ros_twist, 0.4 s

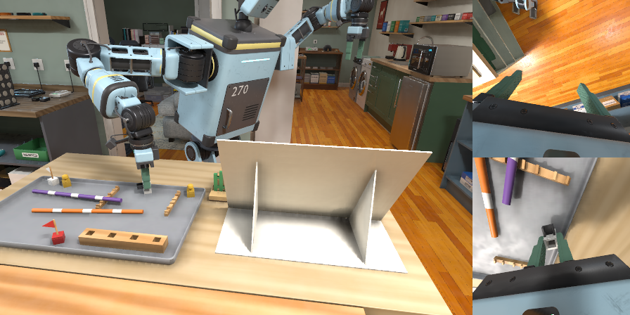R 161 -540 898, 0 0 -100, -90 43 0, 22. L 347 430 1230, 0 0 -100, 0 100 0, 110. Base. Camera 918 -953 1339, -62 68 -40, 73 68 1

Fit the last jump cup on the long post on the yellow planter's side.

right_twist: {linear: {x: 0.013, y: 0.007, z: 0.076}, angular: {x: 0.00, y: 0.00, z: 0.00}}
right_gripper: {position: 0.000}
left_twist: {linear: {x: 0.000, y: 0.000, z: 0.000}, angular: {x: 0.00, y: 0.00, z: 0.00}}
left_gripper: {position: 0.110}
cmd_vel: {linear: {x: 0.000, y: 0.000}, angular: {z: 0.000}}
